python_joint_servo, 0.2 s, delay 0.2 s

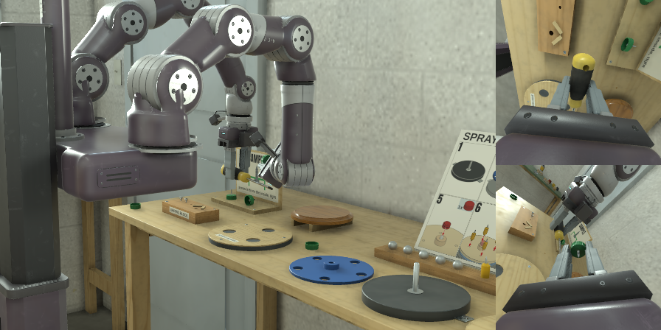R joints -5 53 28 98 -62 -86 126, 473 43 181, 39 92 -7, 56 -17 81, 28. L joints 0 42 14 92 -3 33 -86, 487 194 127, -2 3 -100, 100 1 -2, 33. Torso joints 821. Base. Camera -526 -1237 447, 58 80 -17, 81 -59 1
right.servo_j([-0.083, 0.927, 0.496, 1.713, -1.089, -1.499, 2.191])
right.gripper.move(0.028)
left.servo_j([-0.005, 0.727, 0.247, 1.613, -0.059, 0.574, -1.508])
left.gripper.move(0.033)
torso.move(0.821)
base.move(0.000, 0.000, 0.000)

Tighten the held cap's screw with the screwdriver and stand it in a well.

right.servo_j([-0.328, 0.750, 0.546, 1.859, -0.373, -1.244, 1.792])
right.gripper.move(0.019)
left.servo_j([0.015, 1.023, 0.246, 1.362, -0.007, 0.519, -1.572])
left.gripper.move(0.000)
